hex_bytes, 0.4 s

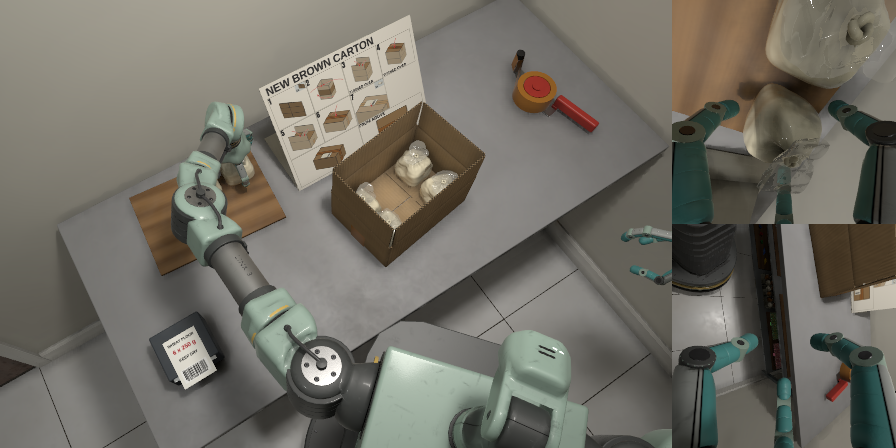R 631 1042 398, -57 77 30, 6 -32 95, 66, tips 0 -41 147, 36 21 147, -35 20 146. L -262 1189 696, -9 98 16, -100 -10 2, 109, tips 0 62 147, 54 -31 147, -54 -31 147. Base. Camera 1252, 0 92 40, 100 0 0

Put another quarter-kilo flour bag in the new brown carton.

80080080080080080087E8008008008008008008008008008008008008008008006DE80076480075886D8018AD873801800800800
